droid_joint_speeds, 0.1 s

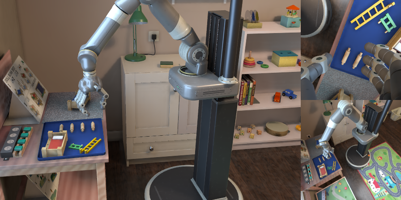R joints -4 34 -9 109 -4 45 -36, 573 -31 152, -1 0 -100, 97 25 -1, 67, tips 0 -53 176, 30 37 178, 0 37 178, -30 37 178. Torso joints 772. Base. Camera 736 1561 933, -25 -87 -42, -96 28 1

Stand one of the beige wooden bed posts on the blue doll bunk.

[0.23, 0.35, -0.09, -0.06, 0.35, -0.27, 0.33, 0.70, 0.000, 0.039, 0.000, 0.000, -0.035, 0.000, 0.000, -0.035, 0.000, 0.000, -0.035, 0.000, 0.000, 0.000, 0.000, 0.00]
